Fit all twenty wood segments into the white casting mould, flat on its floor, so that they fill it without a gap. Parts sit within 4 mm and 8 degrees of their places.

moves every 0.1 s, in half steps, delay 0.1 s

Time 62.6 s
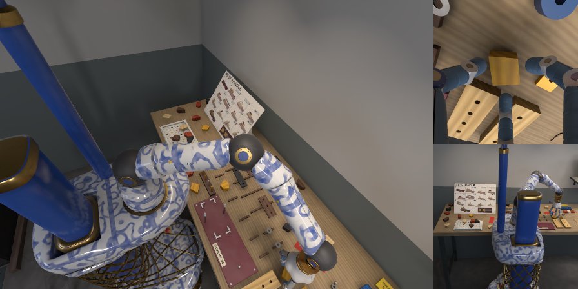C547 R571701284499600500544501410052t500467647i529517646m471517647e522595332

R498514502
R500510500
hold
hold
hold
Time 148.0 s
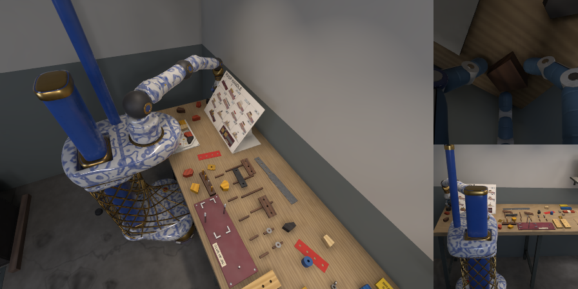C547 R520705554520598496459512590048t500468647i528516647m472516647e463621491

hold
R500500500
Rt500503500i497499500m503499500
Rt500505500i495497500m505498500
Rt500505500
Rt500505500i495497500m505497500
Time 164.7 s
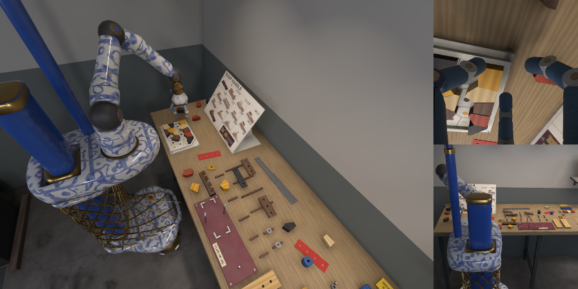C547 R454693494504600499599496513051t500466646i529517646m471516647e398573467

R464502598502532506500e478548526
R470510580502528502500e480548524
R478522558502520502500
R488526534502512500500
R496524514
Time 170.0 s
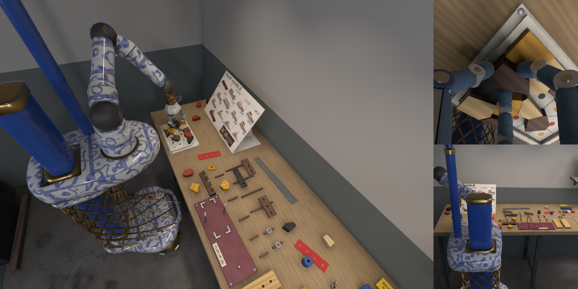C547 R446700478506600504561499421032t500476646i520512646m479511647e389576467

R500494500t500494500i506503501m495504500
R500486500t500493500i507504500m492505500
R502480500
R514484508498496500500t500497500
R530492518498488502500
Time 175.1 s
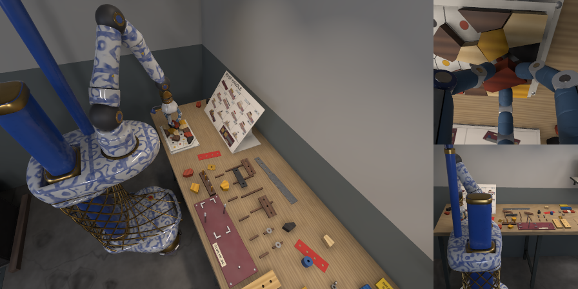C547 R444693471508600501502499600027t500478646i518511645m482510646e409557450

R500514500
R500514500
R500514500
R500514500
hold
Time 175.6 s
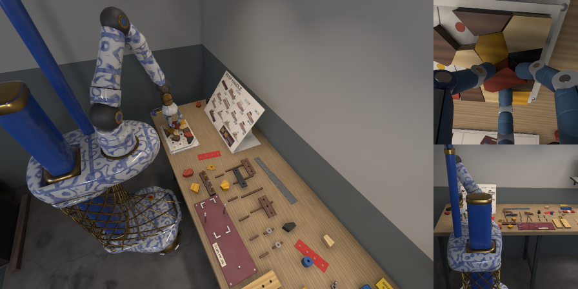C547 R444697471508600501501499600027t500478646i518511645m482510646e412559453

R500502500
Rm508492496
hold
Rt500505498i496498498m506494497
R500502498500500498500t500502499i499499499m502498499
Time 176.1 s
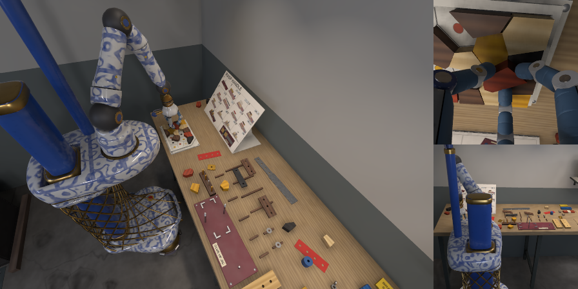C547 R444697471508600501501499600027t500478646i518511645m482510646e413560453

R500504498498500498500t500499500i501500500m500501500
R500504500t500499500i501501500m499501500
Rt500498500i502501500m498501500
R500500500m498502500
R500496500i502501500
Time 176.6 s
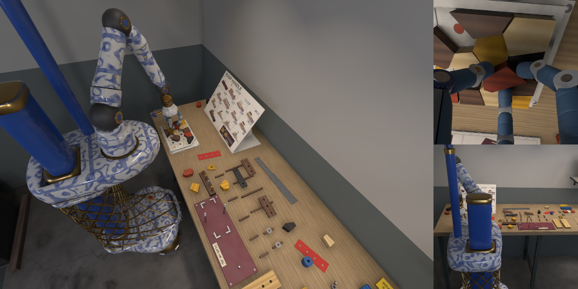C547 R444698471509600500501500600031t500475646i520512645m481510646e412560454

R500486500i500501500
R500476500t500499500i501501501m498502501e480488490
R500478500500500504500i501501501e486488490
R502482500500500506500i502501501m498501500
R504480500500500508500
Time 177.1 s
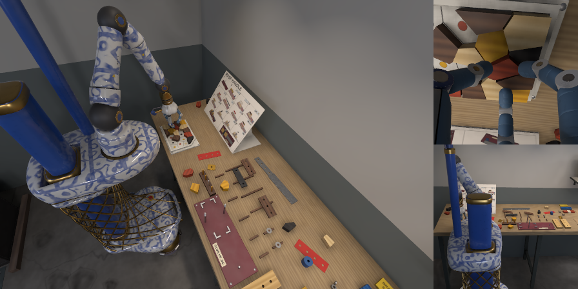C547 R444694471507600500501500600036t500474646i522513646m478513647e409558451

R502476500498500510500
R502478500498500510500
R502484500500500508500
R502492498
hold
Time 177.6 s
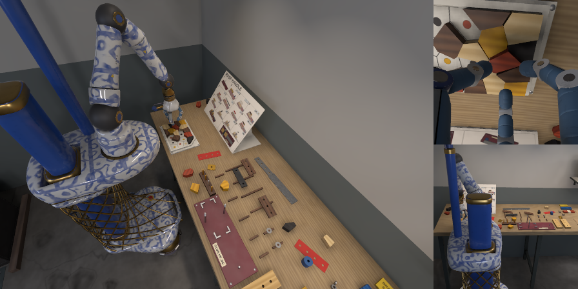C547 R444689471500600500501500600037t500474646i523514646m477513646e410556449

R500498500
Rt500499500
R502500502t500496500i503501500m497502500
R506500514500494500500t500491500i508504500m492504500
R514500530500488500500
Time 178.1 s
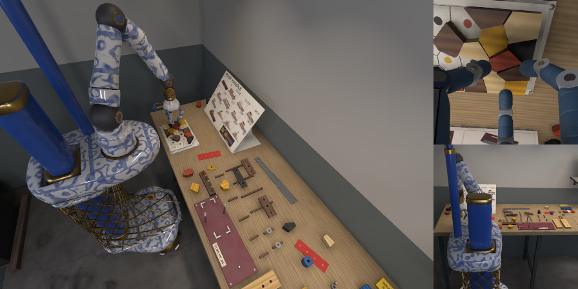C547 R445689472499600500499500600044t500470646i525515646m474515646e411556449

R528500558500476500500m495503500
R542500582500466500500
R550500598500460500500e520546544
R554500606500456500500e524552546
R556500610502454500500e532558544
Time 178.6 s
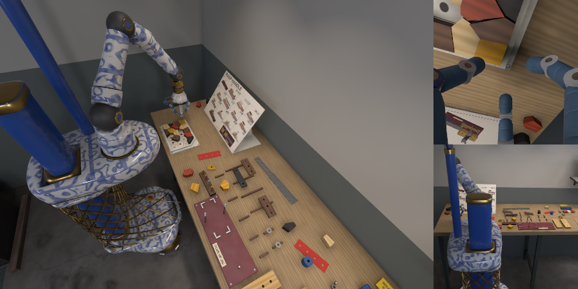C547 R456689494499600499468501595055t500465646i531518646m469518646e415566459

R556500610502452500500
R556500610502452500500
R556502610502454500500
R556510608502456498500
R552520600504458498500
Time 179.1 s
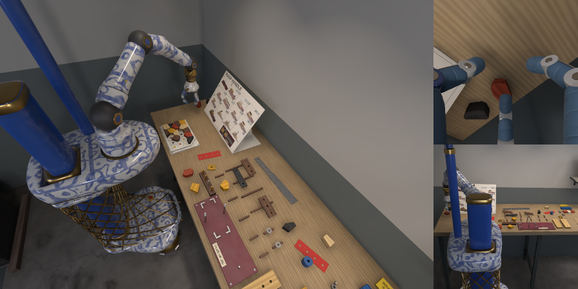C547 R469689521499600498434501576055t500465646i531518646m469518646e424581467

R540538580504466500500
R528550556504476500500
R514546530
R504532510502496500500
hold
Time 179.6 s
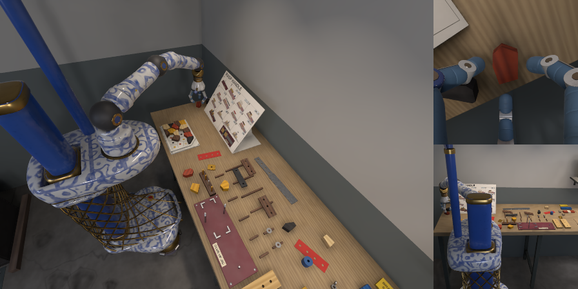C547 R477699536499600499419500559055t500465646i531518646m469518646e435608473

R502504502
hold
R500500500
R500502500t500502500i498499500m502499500
R500510502502502498500t500504500i496498500m504498500
R500518504t500504500
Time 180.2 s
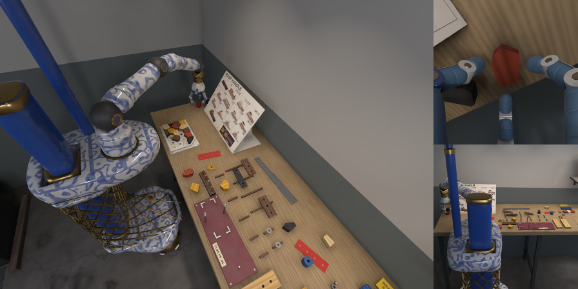C547 R477701537499600499419499559054t500465646i530517646m470518646e436611473

R500520502t500504500i496498500m504498500
R500516500t500504500i496498500m504498500
Rt500504500i496498500m504498500
R500502500t500504500i496498500m504498500
Rt500504500i496498500m504498500
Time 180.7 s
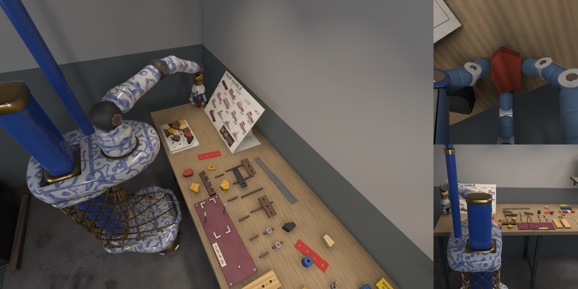C547 R477705537500600500419500559041t500472646i524514646m475514646e436613473

Rt500499500i500499500m501499500
R500496498500502500500t500502499i496497498m503498498
R498486488500510500500t500504499i494496498m505497498
R494470474500522500500
R488454450500542500500e468406494
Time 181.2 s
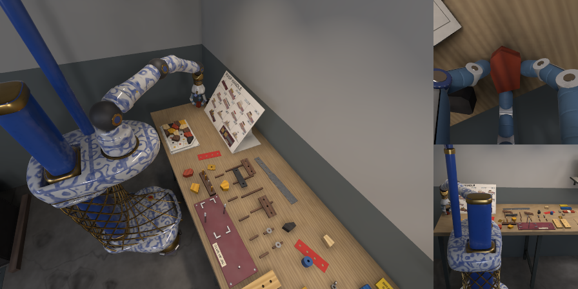C547 R477704536500600500421500562037t500473646i523513646m478513646e436611473

R484448428500560500500t500505498e458392486
R482460414500572500500i496496498e458402482
R480480406498580502500m503497499
R480494404498582502500
R478498402498582502500
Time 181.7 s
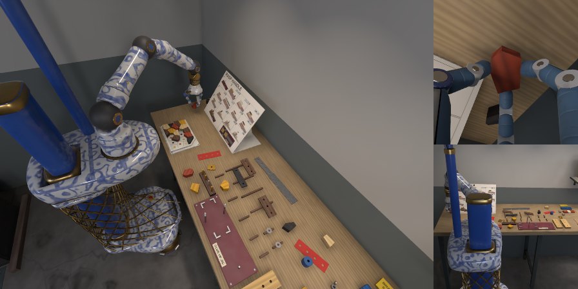C547 R473694517500600501466499594036t500473646i522513646m478513646e426585469

R478498402498582502500
R480500404498582502500
R480500404498582502500e472466484
R480500404498582500500
R478500404498582500500
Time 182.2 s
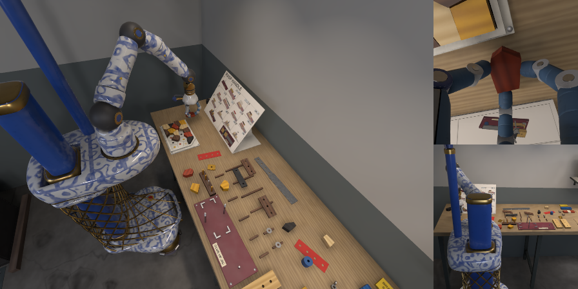C547 R467694491499600500541500591036t500473646i522513646m478513646e419572463

R480500404498580502500
R480500404498580502500
R480500404498580502500e492478482
R480498404498582500500i497495498m504498499e496480482
R480500404498582500500e504482480
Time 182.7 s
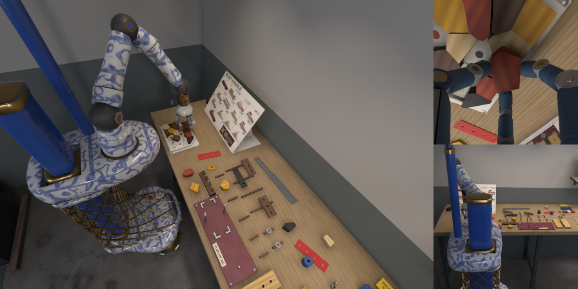C547 R462694465499600500593501537036t500473646i522513646m478513646e416564457

R480500408500578502500e510484480
R482502412500574502500
R484506430498558500500
R490512452498540500500
R496514476498522500500
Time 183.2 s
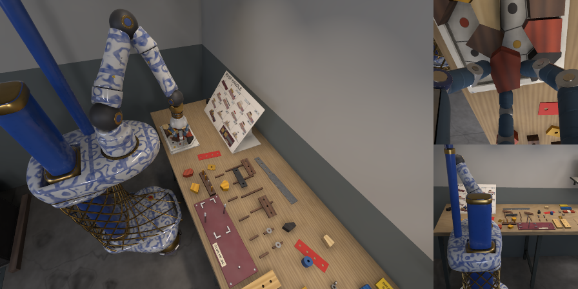C547 R457694442499600500595501469036t500473646i523513646m478513646e420560451

R498514490
R498510498
Rm502497499
hold
hold
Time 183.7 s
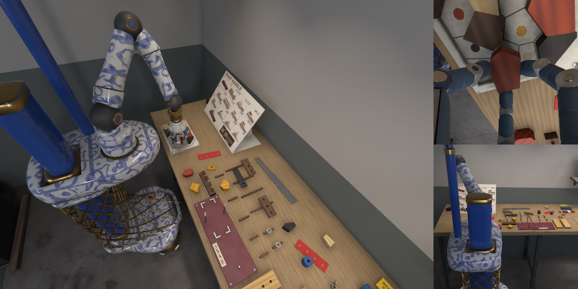C547 R456697438499600500592501460036t500473646i523513646m478513646e423561452

R502498500502500504500
R504500500
R504510500502500504500
R500518500
R500520500
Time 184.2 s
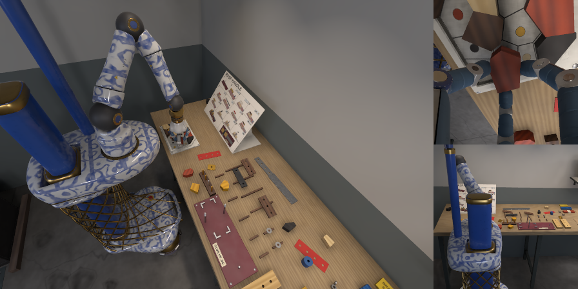C547 R456698438496600501592504460036t500473646i523513646m478513646e426563452

R500518500
R500510500
hold
hold
R500502498500500498500t500503499i497497499m501498499
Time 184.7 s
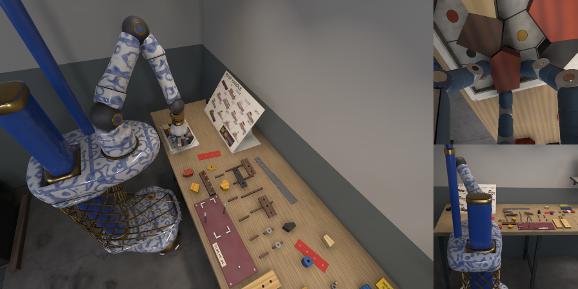C547 R456702438496600501592504460036t500473646i523513646m478513646e428565453

R500506498t500501500i499499500m500499500
Rt500499500i501500500m499500500
Rt500499500i501501500m498501501
R500500502t500498500i502501500m497502501
R500496502t500498500i502501500m496502501
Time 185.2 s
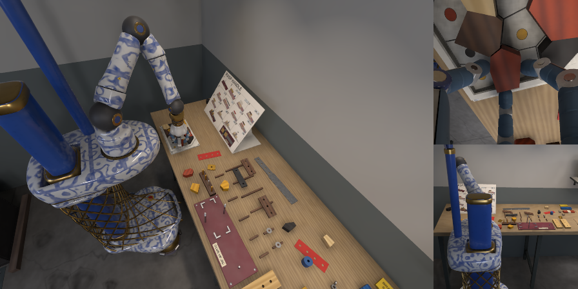C547 R456702438497600501592503460038t500471647i524513647m479512645e428565453

R500488500t500498500m496503501
R498480498i502501500m496502501
R498476500
R500476502498500498500i501501500
R500478500
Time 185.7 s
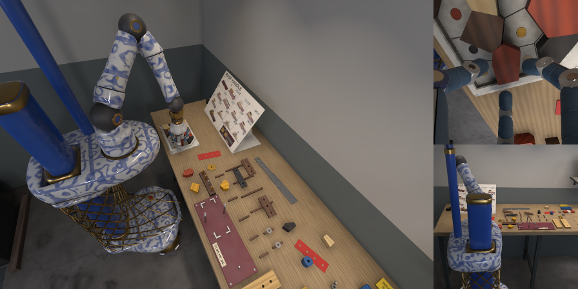C547 R456698438497600501592503460045t500469647i526515647m474515647e426562451

R500480500498500498500
R500488500500500498500
hold
hold
hold
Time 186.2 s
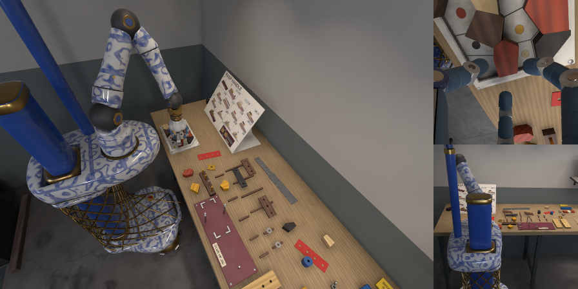C547 R456694438499600500592501460046t500469647i527515647m473515647e422559450

B503501500
B509503500
B519505500
B528507501
B535509501
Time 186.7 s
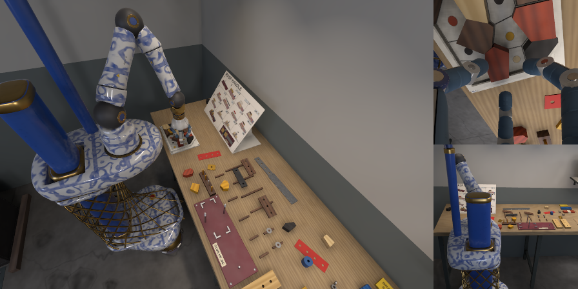C547 R462694443499600500592501460046t500469647i527515647m473515647e427559455

B538510501
B539510500
B536510500
B530508500
B521506501
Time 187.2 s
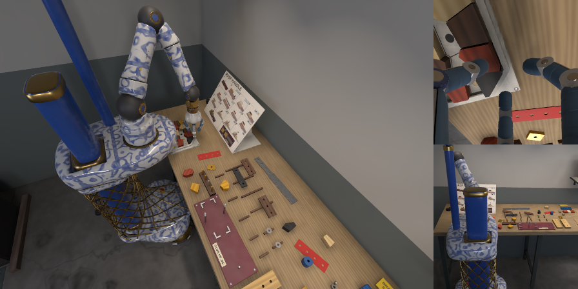C547 R476695456499600500592501460046t500469647i527515647m473515647e440559466

B512503501
hold
hold
hold
hold
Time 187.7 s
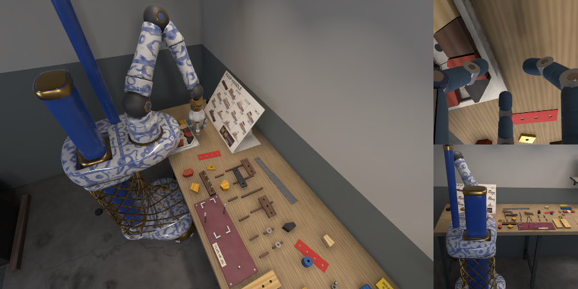C547 R479694458499600500592501461046t500469647i527515647m473515647e445559470

hold
R496500514
R492500532
R484500558
R478498582
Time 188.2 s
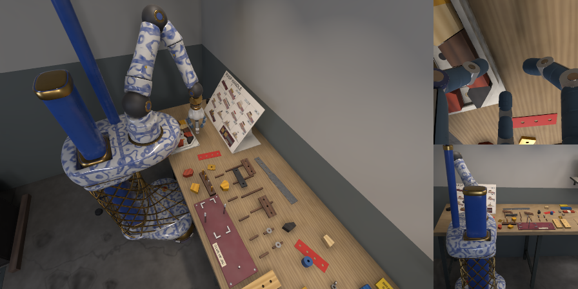C547 R478695463499600500592501461046t500469647i527515647m473515647e443560471

R473498602500502500500
R471500610e430528538
R475500614e436532538
R481498616e448534534
R491498616e462540534
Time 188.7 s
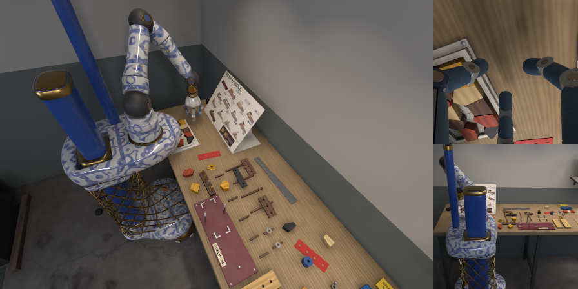C547 R471694494499600499591500460046t500469647i527515647m473515647e423568482

R501500616e472546534
R513500616500502498500
R527500614496502496500
R543500608496500496500
R559500600496500494500
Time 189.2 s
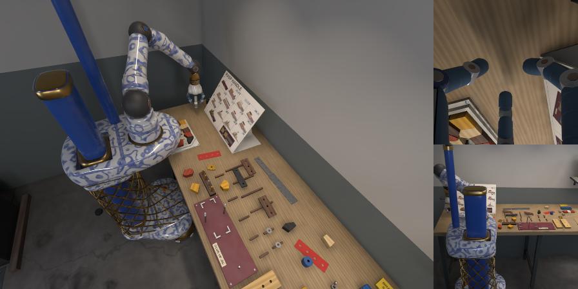C547 R476695525501600495591497459046t500469647i527515647m473515647e420584493

R571500590496502494500
R574500578496502496500
R564504558496500496500
R550510536496500494500
R530512518498500496500
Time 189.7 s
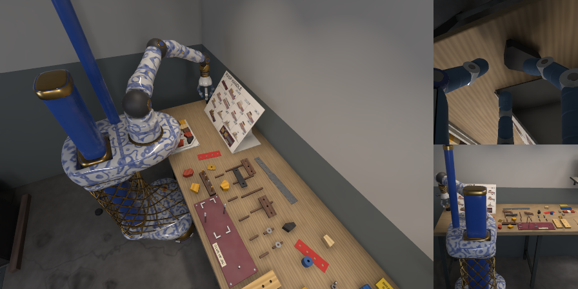C547 R491695543505599489591491459046t500469647i527515647m473515647e432599498

R512512506
hold
hold
hold
hold
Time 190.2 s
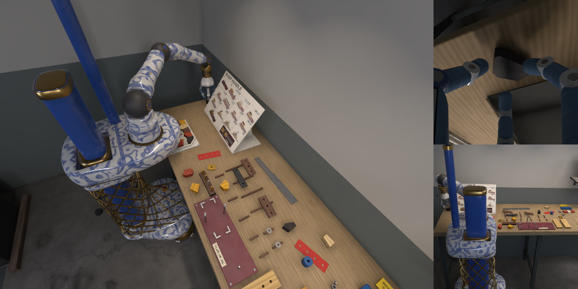C547 R494697544506599489591490459046t500469647i527515647m473515647e436604499

R502514500t500503500i497499500m503499500e498516504
R502526498t500505500i495497500m505498500
R502526500t500505500m505497500
R502518500t500505500i495497500m505497500
R500510500t500505500i495497500m505497500
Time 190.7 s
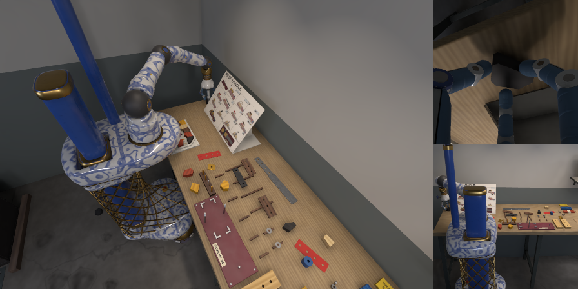C547 R494702544506599489591490459036t500474647i523513647m478513647e436607500

Rt500505500i495497500m501500500
Rt500502499i496498498m504498498
Rt500503498i494497497m508496497
R498498498t500504498i492497496m510494496
R488484500502500502500t500506497i490496495m511494495
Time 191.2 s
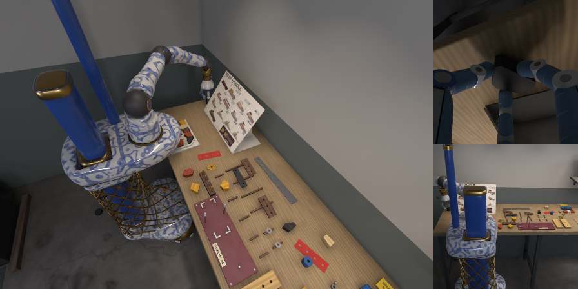C547 R494703544506599489591490459031t500477646i521511647m479512647e436608500

R472466504506500504500
R444448506508500504500i490496496m511496496
R420440510508500504500
R410452511506500506500
R414472512506500506500
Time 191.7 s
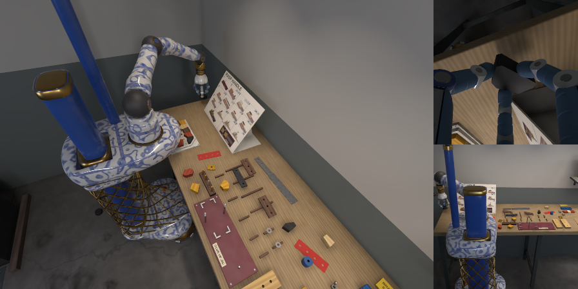C547 R478691546503600496591496459030t500478645i521511646m479511647e424594497

R434488508506500506500
R458496504506500506500
R482500502
Ri489496496m511497496
hold
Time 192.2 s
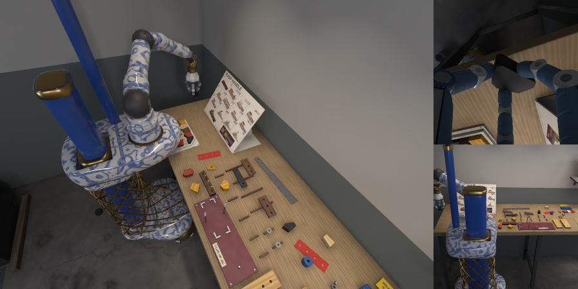C547 R468690548499600500591501459030t500478645i521511646m480511647e419589495

hold
hold
B499497500
B496491500
B493485500
Rt500504499i488497496m512497495 B491479500
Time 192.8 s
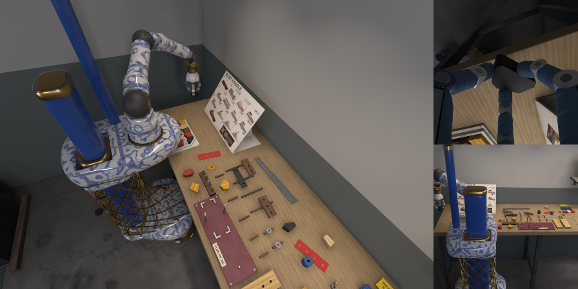C547 R468690545499600499591501459030t500478645i521511646m480511647e419589491

B489473500
R500498498 B487468499
Ri489496496 B485463499
B483459500
B481455500
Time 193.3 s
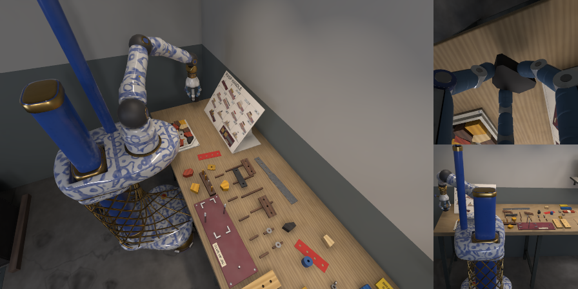C547 R469690529499600500591501458030t500478646i521512647m480511646e420589477

B480451499
Ri488497495 B479449499
B478447500
B477446500
B477445500
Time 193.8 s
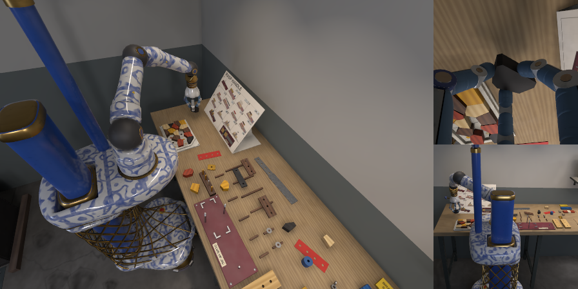C547 R471690500499600500591501458030t500478646i521512646m480511646e421589448

B477445499
B478446499
Rt500503499m511498496 B478448499
B479450500
B480453500
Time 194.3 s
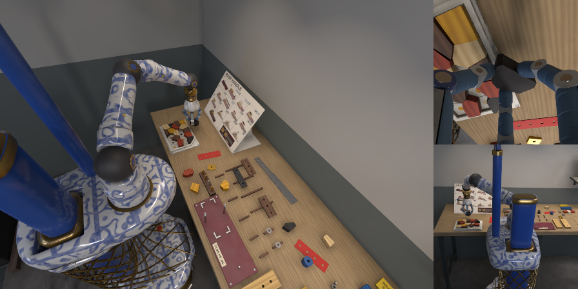C547 R473689466499600500591501458030t500478646i521512646m480511646e423589410

B482457500
B484460499
B486465500
B488471500
B490476500
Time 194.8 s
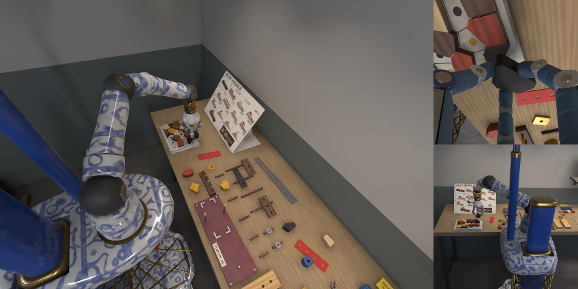C547 R474689442499600500591501458030t500478646i521512646m480511646e425589389

B492482500
B495488500
B498494500
hold
hold
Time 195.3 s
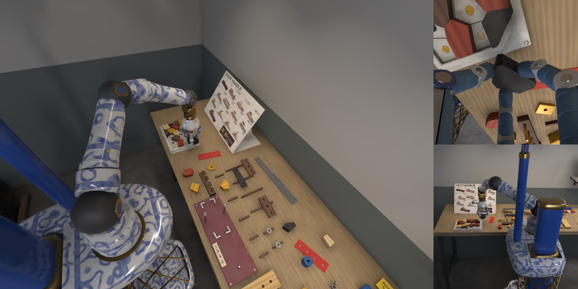C547 R474689434499600500591501458030t500478646i521512646m480511646e425589382

Ri488497495
hold
Rt500502499
Rm512498495
hold
hold
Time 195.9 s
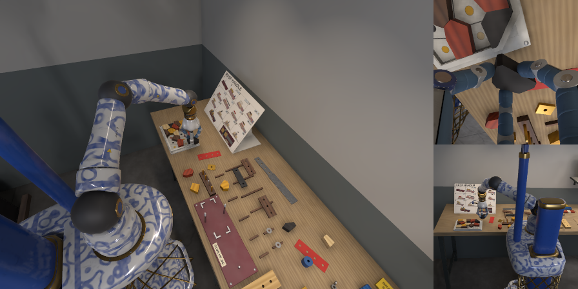C547 R474689435499600500591501458030t500478646i521512646m480511646e425589382

R498500504498490498500m512498496
R494500508496478498500
R486498516496460496500
R482498522498442496500
R478500526498428496500
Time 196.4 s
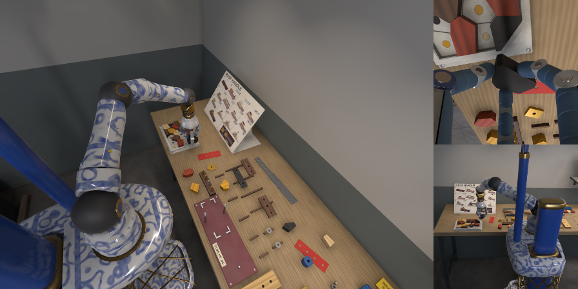C547 R472689437501600497598498479030t500478646i521512646m480512646e425590383

R478500530498422496500
R476498530498422496500e496504502
R476498528500422496500e494502500
R476500528502420496500e496500500
R478500528502420496500e500496498
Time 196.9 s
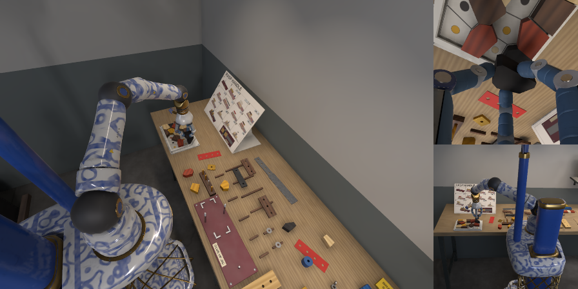C547 R466690445506600499587495550030t500478646i521512646m480512646e424591383

R478498528502422494500
R478498528502422494500
R478498528502420496500
R478500528504420496500
R480500526502424498500
